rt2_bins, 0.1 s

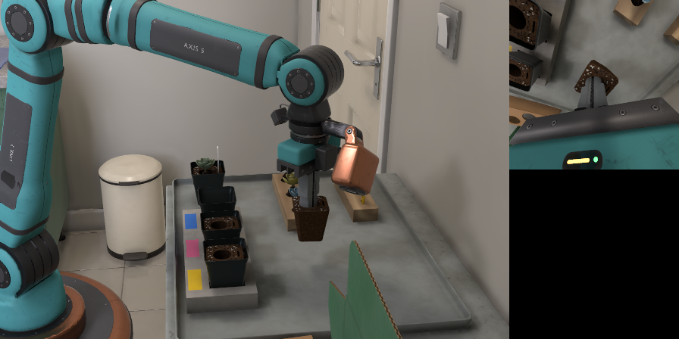R 640 -425 123, 0 0 -100, 79 62 0, 3. Camera 395 -1440 651, 14 90 -41, 99 -15 -1

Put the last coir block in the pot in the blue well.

0 118 138 136 128 128 130 236
